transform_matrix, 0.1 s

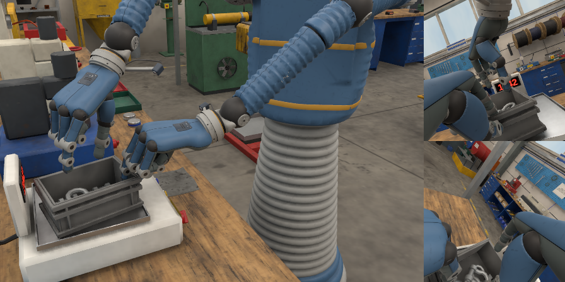R 901 -429 247, 13 -15 -98, 99 -7 14, 53, tips 27 21 198, 27 130 200, 11 70 119, -18 65 106. L 839 -335 175, 29 -50 -82, -71 47 -53, 0, tips 30 -62 197, 34 -91 200, 11 -72 101, -19 -69 90. Camera 1566 137 662, -86 -30 -42, -33 94 0
right matrix: 0.085 0.988 0.133 0.901 0.987 -0.065 -0.145 -0.429 -0.135 0.144 -0.980 0.247; gripper: 0.053; thumb: 0.027 0.021 0.198; index: 0.027 0.130 0.200; middle: 0.011 0.070 0.119; ring: -0.018 0.065 0.106
left matrix: -0.644 -0.709 0.286 0.839 -0.732 0.465 -0.497 -0.335 0.220 -0.529 -0.819 0.175; gripper: 0.000; thumb: 0.030 -0.062 0.197; index: 0.034 -0.091 0.200; middle: 0.011 -0.072 0.101; ring: -0.019 -0.069 0.090

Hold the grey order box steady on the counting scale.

right matrix: 0.084 0.988 0.132 0.894 0.987 -0.065 -0.145 -0.433 -0.134 0.143 -0.981 0.264; gripper: 0.070; thumb: 0.027 0.009 0.198; index: 0.027 0.140 0.200
left matrix: -0.651 -0.700 0.292 0.839 -0.727 0.464 -0.506 -0.336 0.219 -0.542 -0.811 0.175; thumb: 0.030 -0.060 0.197; index: 0.034 -0.093 0.200
